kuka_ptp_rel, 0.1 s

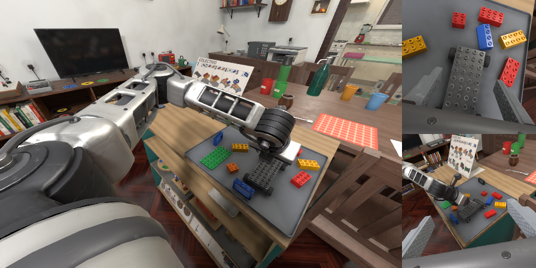R joints 66 67 -16 135 -73 67 13, 340 -135 381, 51 77 -38, 85 -53 4, 110. L joints 96 43 -101 119 -127 78 88, 493 147 102, 60 5 -80, 8 -100 0, 78. Torso joints 319. Base. Head 46 36. Camera 101 63 427, 56 58 -59, 72 -70 0

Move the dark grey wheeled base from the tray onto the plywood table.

R: PTP_REL {A1 0.07, A2 -0.05, A3 -0.06, A4 -0.02, A5 -0.04, A6 0.03, A7 0.03}
L: PTP_REL {A1 -0.77, A2 -0.07, A3 -0.35, A4 -0.15, A5 -0.97, A6 -0.38, A7 0.34}
